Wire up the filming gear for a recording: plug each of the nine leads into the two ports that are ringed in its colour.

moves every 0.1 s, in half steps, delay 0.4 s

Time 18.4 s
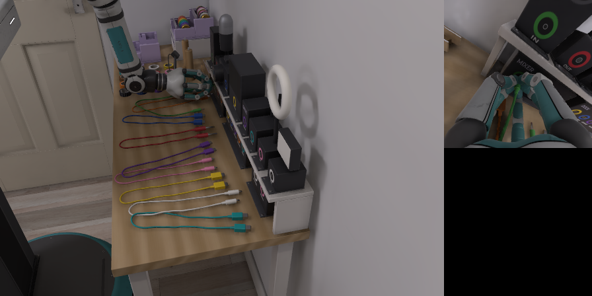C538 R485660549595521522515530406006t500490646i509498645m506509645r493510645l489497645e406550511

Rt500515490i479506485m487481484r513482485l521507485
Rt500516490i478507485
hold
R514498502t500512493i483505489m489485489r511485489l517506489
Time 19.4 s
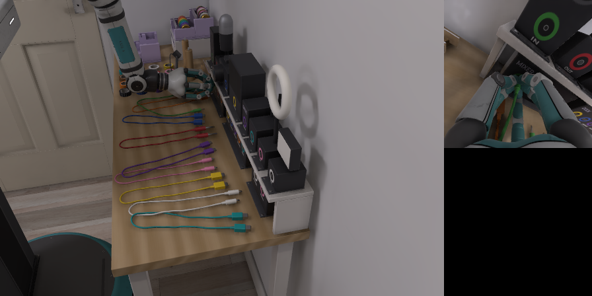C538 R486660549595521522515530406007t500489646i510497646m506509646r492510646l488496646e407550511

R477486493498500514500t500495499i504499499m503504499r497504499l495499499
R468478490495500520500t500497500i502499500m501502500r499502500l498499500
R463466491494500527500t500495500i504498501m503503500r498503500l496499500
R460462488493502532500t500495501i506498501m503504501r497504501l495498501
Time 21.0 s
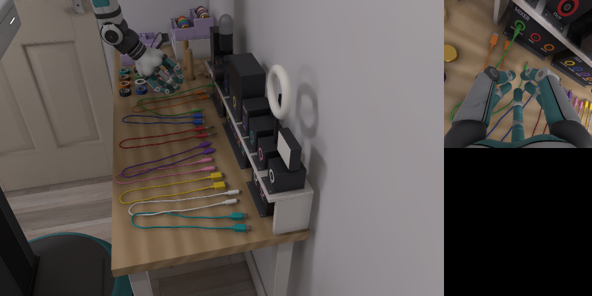C538 R457653529558581507486519403026t500479647i520494647m512517646r488517646l480494646e403504503

hold
hold
hold
R512502495500494500500
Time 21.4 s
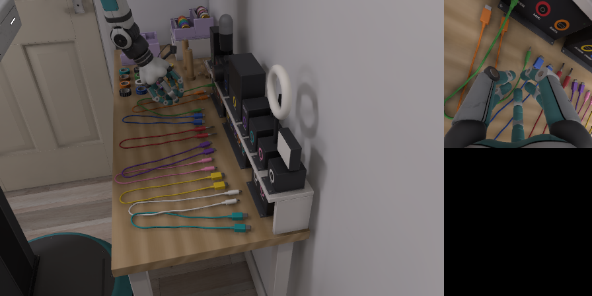C538 R457658525548588504482515403026t500479647i520494647m512517646r488517646l480494646e407506501

R527508494500486500500
R535514494500482500500
R541516494500480500500
R542516495501478499500
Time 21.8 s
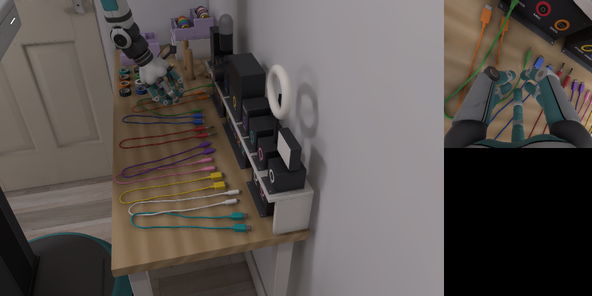C538 R458658525548588505483515402026t500479647i520494647m512517646r488517646l480494646e407506501

R539516495503478500500
R532520497501484501500
R523522499500490500500
R514520499
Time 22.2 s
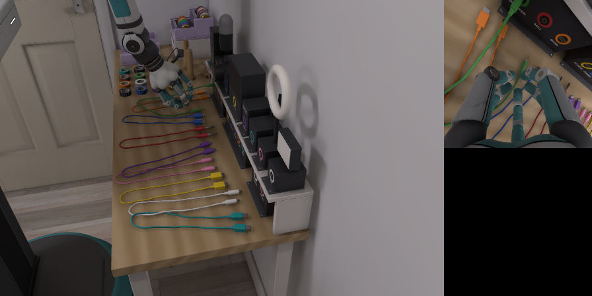C538 R467662525547587512498515401026t500479647i520494647m512517646r488517646l480494646e414510496

R508516500
R503510500
R499506499t500501500i499500500m500499500r501499500l501500500
R497506497t500502499i496501498m498497498r501498499l502501499
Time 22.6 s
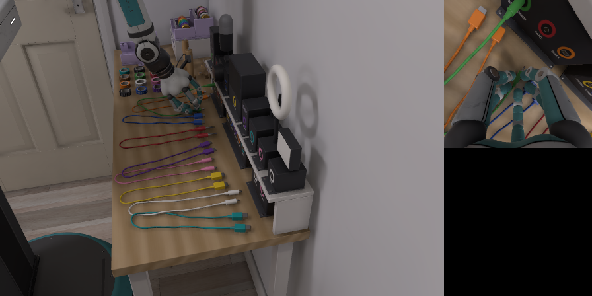C538 R472667525545588516507515401026t500479647i520494647m512517646r488517646l480494646e418515494

R497506497t500504498i494502497m497495497r502496498l504502498
R497506497t500505498i493502497m496494497r502496498l504502498
Rt500503499i497501499m498497499r500498500l502501500
R496502499t500502499i498501499m498498499r500498500l501502500
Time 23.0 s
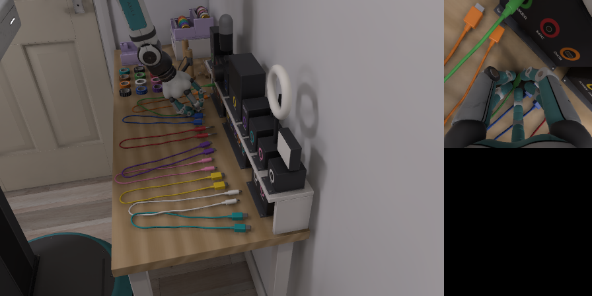C538 R473669525545588516507515401022t500480646i519494646m512516646r490515645l483494645e419518494

R494502497m500499500l500501500
R494504497t500501500i498501500m499499500r499498500l501502500
Rt500501500i498501500r499498500
R496504496m498499500r499497500
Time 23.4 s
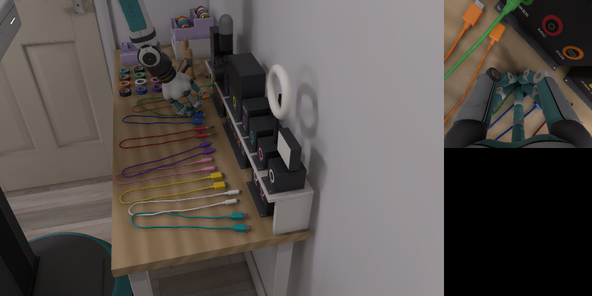C538 R473670525545588516507515401014t500484645i513496644m509512644r493512643l487494643e419518494

Rt500501500i497501499m498498499l501502499
Rt500501500
Rt500502500r500497499
Rl502502499
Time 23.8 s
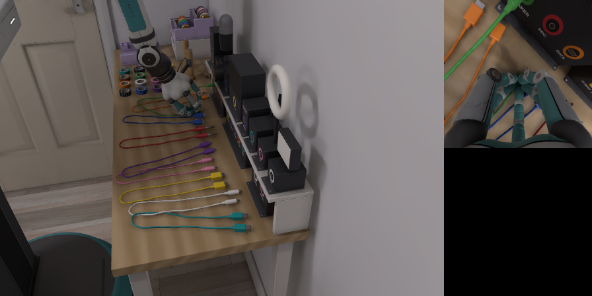C538 R472670525546587517507515401012t500485644i513496644m508511644r494512644l488495644e419518495

hold
R494504497501500499500i496501499m498498499r500496499
R494502497503500494500
R496500496502500491500
R496498496502500491500t500502499
R494496497504500493500l502503499
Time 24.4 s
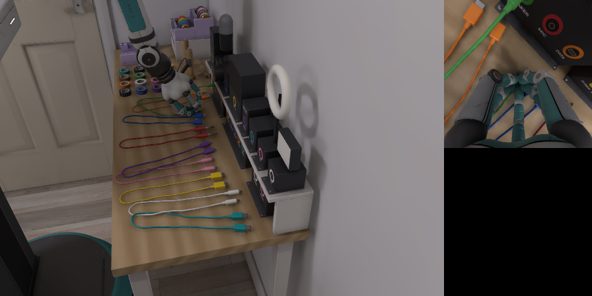C538 R472670525547587517507515401010t500487645i513496644m508510644r494512644l488495644e419518495

R494494497505500491500m498498499
R497494497505500491500l503503499
R497492497502500491500
R497490497i497501499
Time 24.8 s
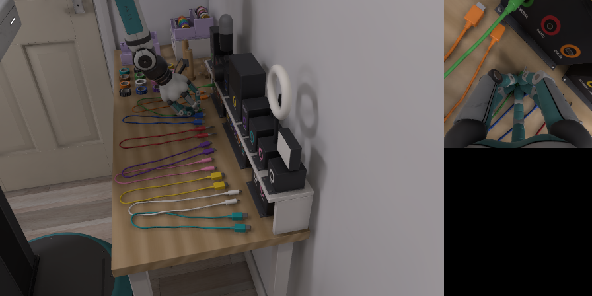C538 R472669525552583519508517402009t500487645i511496644m508510644r494511644l488494644e418519496

R499488499r501496498
R500482497
R500476497
R499476499
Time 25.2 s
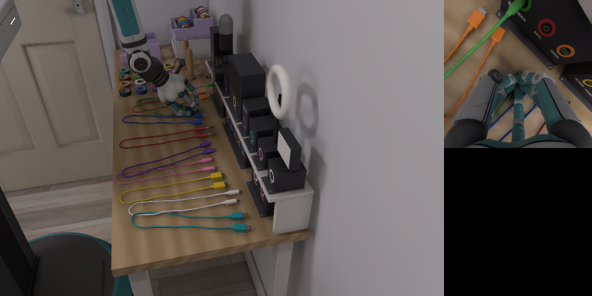C538 R472668525556580520509518402009t500487645i511496644m507509644r494511644l488495644e418519496

R499478499
R499484499
hold
hold
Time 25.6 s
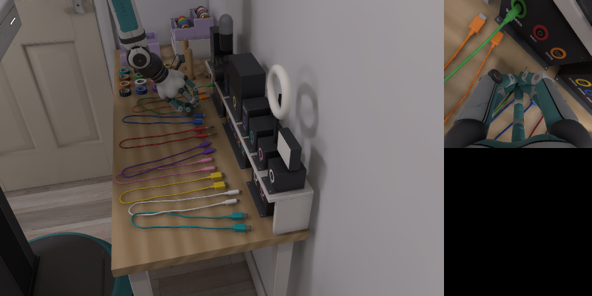C538 R472664525556580520509518402009t500487645i511496644m507510644r494512644l489495644e417515495

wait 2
R499482501501494499500
R497466506501488499500
R496454510500484500500
R497446519500484500500
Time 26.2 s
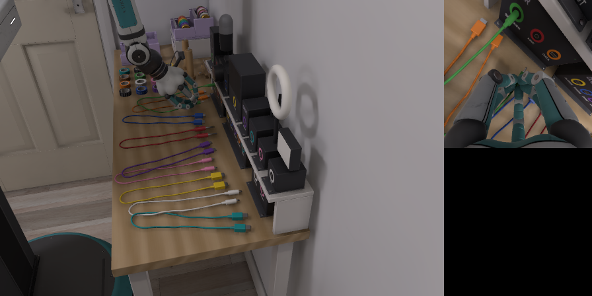C538 R472662525556580520509518402009t500487645i510496644m507510644r494512644l489495644e416513495

R496440531501488499500
R494438546501494499500
R492442557500502500500
R492448563500508500500
